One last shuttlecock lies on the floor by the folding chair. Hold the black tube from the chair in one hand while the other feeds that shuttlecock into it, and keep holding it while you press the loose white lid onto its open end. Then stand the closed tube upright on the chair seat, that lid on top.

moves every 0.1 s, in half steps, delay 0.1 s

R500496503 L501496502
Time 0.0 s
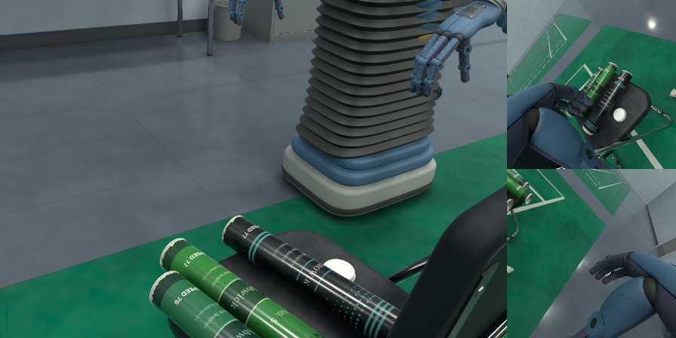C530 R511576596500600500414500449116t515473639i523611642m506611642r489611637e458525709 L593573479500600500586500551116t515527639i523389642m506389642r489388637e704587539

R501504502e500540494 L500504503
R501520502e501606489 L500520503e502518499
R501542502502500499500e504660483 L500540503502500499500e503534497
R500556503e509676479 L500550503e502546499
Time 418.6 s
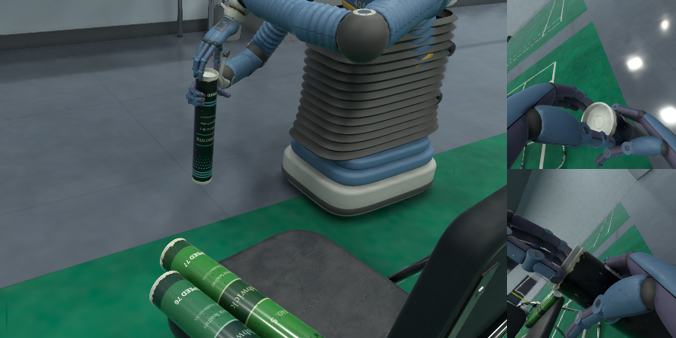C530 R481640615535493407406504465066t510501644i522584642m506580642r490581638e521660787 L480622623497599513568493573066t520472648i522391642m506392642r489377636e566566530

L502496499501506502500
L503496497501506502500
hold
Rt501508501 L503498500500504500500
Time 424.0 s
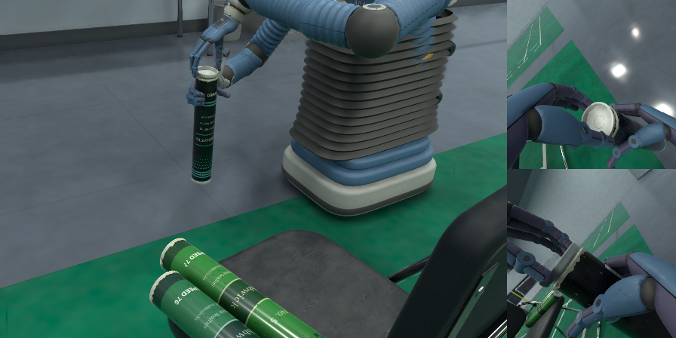C530 R481640615535494407407504465065t510503644i522584642m506580642r490583637e520660787 L481621621502600509584493554066t520472648i521391642m506391642r489377636e570562527

Rt502508501i500491499r499498500
L501498502
L501500502
L502502499
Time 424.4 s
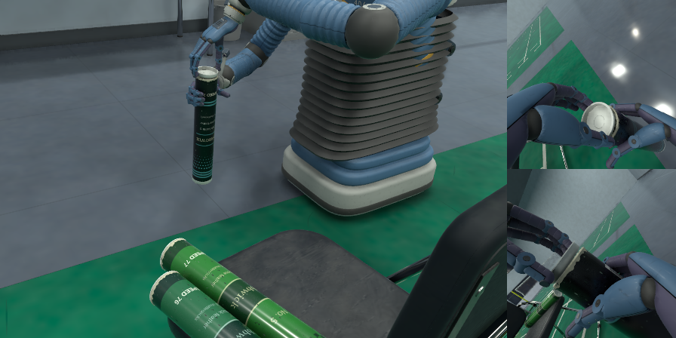C530 R481640615535494407407504465064t511503644i522584641m506580642r489582637e520660787 L481621621502600509584493554066t520472648i521391642m506391642r489377636e569562527

L502500499503500500500
Le502500499
hold
Rt500508501r501498500
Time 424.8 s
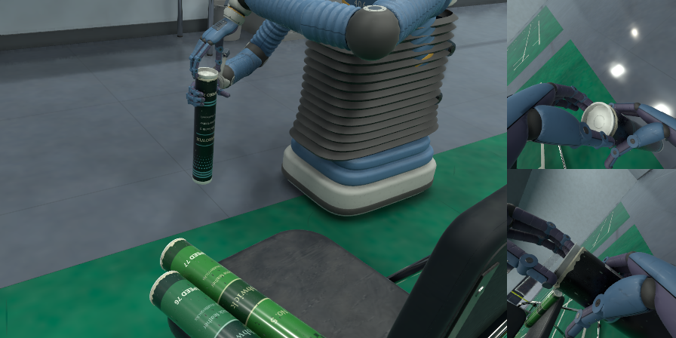C530 R481640615535494407407504465064t511503644i523584641m506580642r489582637e520660787 L481621621502599510584492554066t520472648i521391642m506391642r489377636e570562526

L502498499
hold
hold
hold
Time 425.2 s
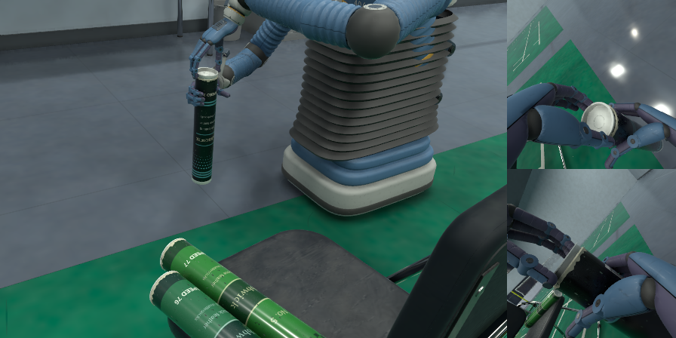C530 R481640615535494407407504465064t510503644i523584641m506580642r490582637e520660787 L481622621502599510584492554066t520472648i521391642m506391642r489377636e570562526

hold
L504496502
L504498502
L503498503
hold
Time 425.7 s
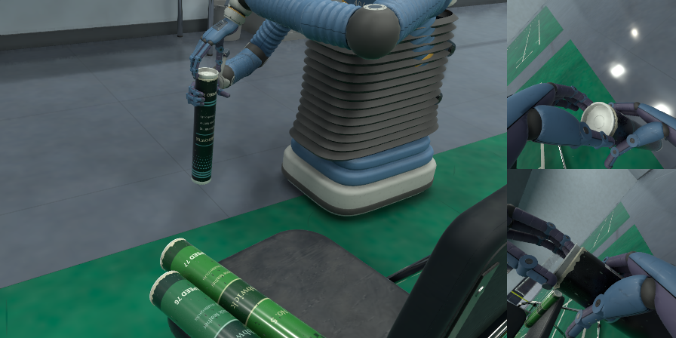C530 R481640615535494407407504465064t510503644i523584641m506580642r490582637e520660787 L481622622502599510584493554066t520472648i521391642m506391642r489377636e570562526

hold
L503498500
hold
hold
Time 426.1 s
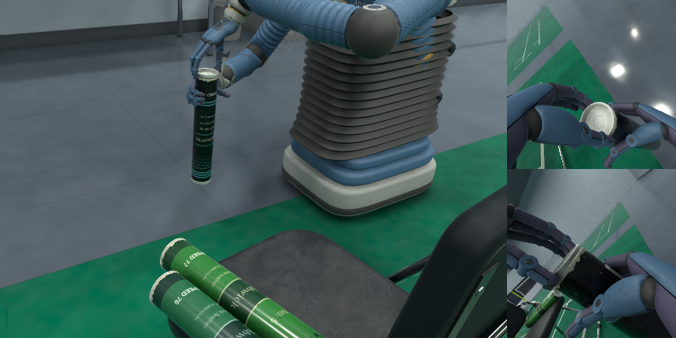C530 R481640615535494407407504465064t510503644i523584641m506580642r490582637e520660787 L481622622502599510584493554066t520472648i521391642m506391642r489377636e570562527

hold
Lt499506500i500494498m499494499
hold
Li500494498m500494499
Li501495498m500496500
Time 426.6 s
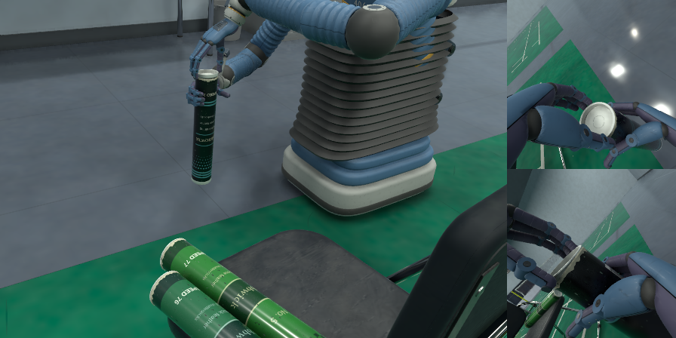C530 R481640615535494407407504465064t510503644i523584641m506580642r490582637e520660787 L481622622502599510584493554075t519476648i521386641m506386642r489377636e570563527

Li502496499
Li502498500m500498500
Lm500498500
Li501499500
Lm500498500
hold
